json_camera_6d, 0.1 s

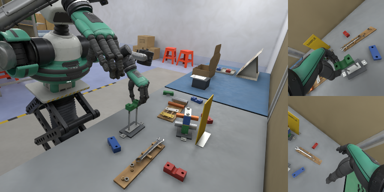R -107 -75 445, -6 91 42, 81 29 -50, 96, tips 15 -12 123, 21 106 124, 4 106 125, -13 107 122, -28 104 102. L -31 21 758, -6 91 41, -80 -29 53, 25, tips 15 -26 124, 23 -66 126, 6 -65 125, -10 -43 56, -22 -42 51. Base. Camera 483, 6 -91 -42
{"right": {"position": [-0.107, -0.075, 0.445], "rotation": [0.577, -0.311, 0.755, 0.815, 0.285, -0.505], "gripper": 0.096, "thumb": [0.015, -0.012, 0.123], "index": [0.021, 0.106, 0.124], "middle": [0.004, 0.106, 0.125], "ring": [-0.013, 0.107, 0.122], "little": [-0.028, 0.104, 0.102]}, "left": {"position": [-0.031, 0.021, 0.758], "rotation": [-0.598, 0.300, -0.744, -0.800, -0.291, 0.526], "gripper": 0.025, "thumb": [0.015, -0.026, 0.124], "index": [0.023, -0.066, 0.126], "middle": [0.006, -0.065, 0.125], "ring": [-0.010, -0.043, 0.056], "little": [-0.022, -0.042, 0.051]}, "base": [0.000, 0.000, 0.000]}

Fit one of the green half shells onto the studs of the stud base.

{"right": {"position": [-0.106, -0.075, 0.445], "rotation": [0.577, -0.311, 0.755, 0.815, 0.285, -0.505], "gripper": 0.096, "thumb": [0.015, -0.012, 0.123], "index": [0.021, 0.106, 0.124], "middle": [0.004, 0.106, 0.125], "ring": [-0.013, 0.107, 0.122], "little": [-0.028, 0.104, 0.102]}, "left": {"position": [-0.031, 0.027, 0.760], "rotation": [-0.604, 0.297, -0.740, -0.795, -0.286, 0.534], "gripper": 0.010, "thumb": [0.017, -0.045, 0.119], "index": [0.023, -0.056, 0.123], "middle": [0.006, -0.057, 0.122], "ring": [-0.010, -0.043, 0.056], "little": [-0.022, -0.042, 0.051]}, "base": [0.000, 0.000, 0.000]}
